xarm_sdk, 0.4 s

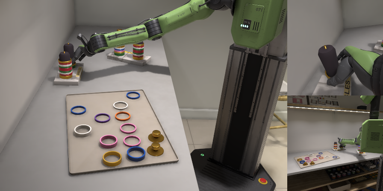R 397 -761 852, 43 -54 -73, -78 -63 0, 45, tips 16 5 125, 15 86 126, 6 43 71, -10 41 63. Base. Camera 1401 349 1450, -74 -49 -47, -57 82 5
arm.set_servo_cartesian([397.3, -761.0, 851.8, 179.9, -43.5, -51.3])
arm.set_gripper_position(397)
arm.move_thumb(15.6, 4.9, 124.8)
arm.move_index(14.9, 86.2, 125.8)
arm.move_middle(6.3, 43.4, 71.5)
arm.move_ring(-10.0, 40.8, 63.4)
base.move(0.0, 0.0, 0.0)

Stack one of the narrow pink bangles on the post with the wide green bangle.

arm.set_servo_cartesian([396.4, -759.3, 853.5, 180.0, -43.5, -51.8])
arm.set_gripper_position(407)
arm.move_thumb(14.6, 5.1, 124.8)
arm.move_index(14.9, 88.0, 125.8)
arm.move_middle(6.3, 43.4, 73.8)
arm.move_ring(-10.0, 40.1, 66.1)
